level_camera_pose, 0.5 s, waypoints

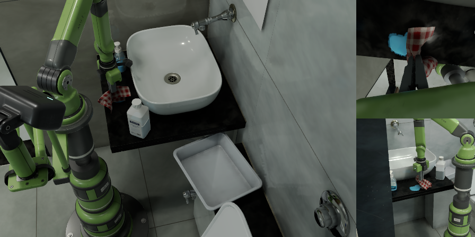R -270 1086 1074, 0 100 0, 57 0 -82, 4. Camera 1847, 0 76 65, 100 1 0
R432771518500600500557500418004

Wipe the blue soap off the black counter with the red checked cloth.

R430783531500600500557500418006
